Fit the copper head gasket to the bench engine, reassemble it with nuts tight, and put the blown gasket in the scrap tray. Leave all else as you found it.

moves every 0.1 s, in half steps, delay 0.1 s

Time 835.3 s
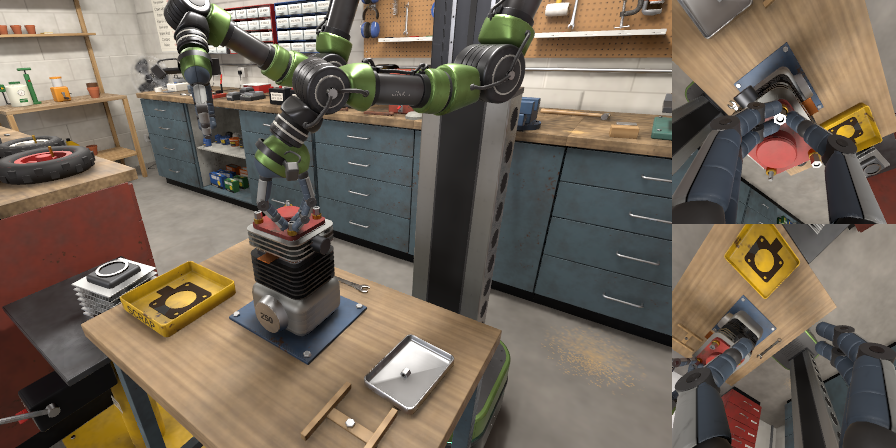C525 R431535458500600500472500596070t500455645i512543647m488543646e494517514 L478568405501600500402500482004t500510646i512489647m488489647e573513446

L502498506496642502500t500499499m500506500
L504498505499648503500t500493497i500505498m500503498
L503496503500648504500t500488495i500509497m500506496
L504496500500648504500t500485493i500513495m500507495
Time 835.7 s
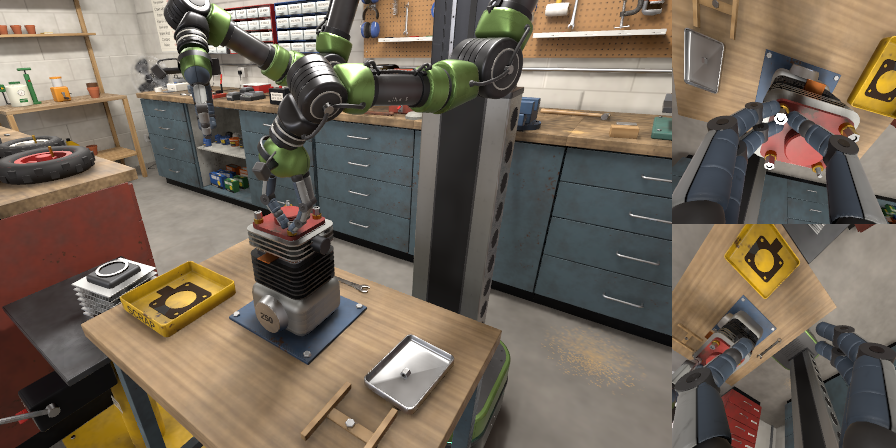C525 R431535458500600500472500596070t500455645i512543647m488543646e494517514 L478568406500600497415502552004t500511646i512487647m488494647e569510440

L504496500502648504500m500505497
L506494498502648504500t500488494i500513495m500503499
L507494497503642503500i500510496m500504499
L505492496503602503500
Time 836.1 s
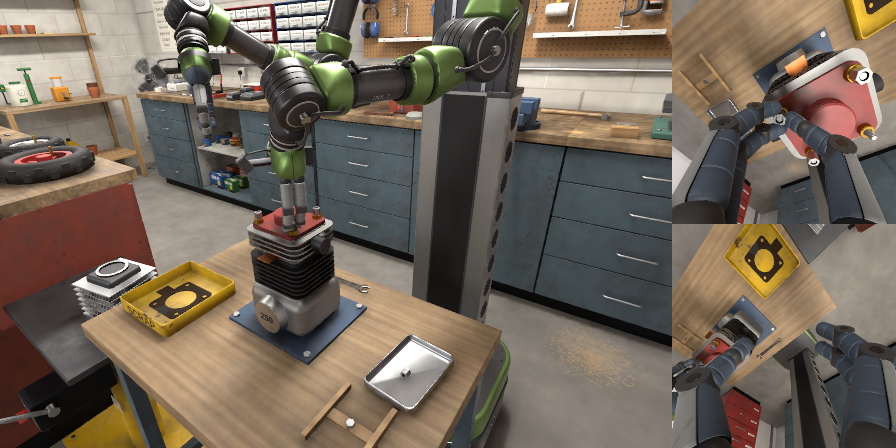C525 R431535458500600500472500596070t500455645i512543647m488543646e494517514 L479569406496600498481501598000t500508644i512489647m488497644e558501433

L503492497503558501500
hold
hold
L500494500
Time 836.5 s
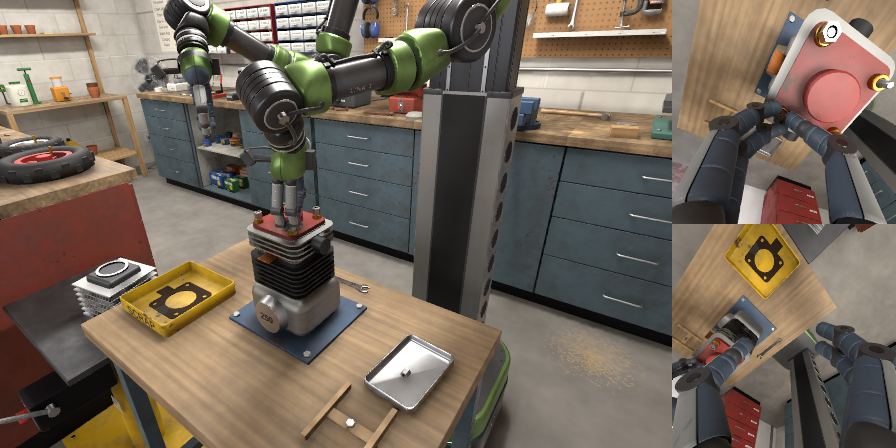C525 R431536458500600500472500596070t500455645i512543647m488543646e494517514 L479568406495600502525499597000t500508645i512489647m488498644e551494430

hold
Lt500494497i500505498m500501499
L499494498498496501500t500501500i500501500m500501500
L499494498498486501500t500502500i500499500m500499500
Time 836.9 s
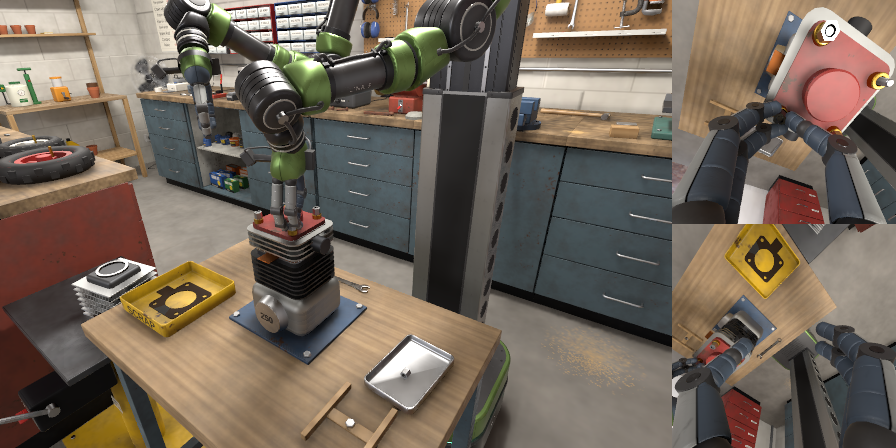C525 R431535458500600500472500596070t500455645i512543647m488543646e494517514 L479568406495600502526499597000t500509645i512488647m488498644e551493430

L499496498497474499500t500503500i500497500m500497500
L498496501499448498500t500503500i500496500m500495500
L496496502499414498500t500506500i500493499m500488501
L494496502499384498500t500506500m500485502
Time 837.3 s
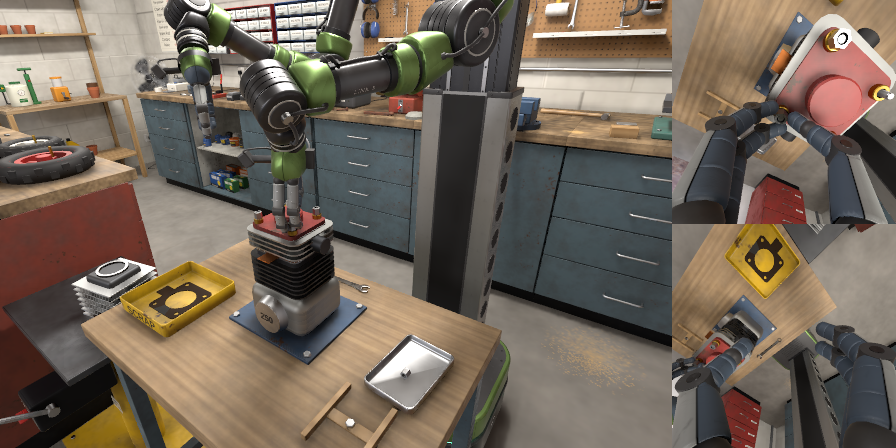C525 R431535458500600500472500596070t500455645i512543647m488543646e494517514 L479568406496600500509500600005t500513645i512485647m488496644e553495430

L496496502499368498500i500498500m500484503
L498498501501362497500i500501500m500487502
L500498500504360498500m500496501
L499498498504360500500i500501500m500502500
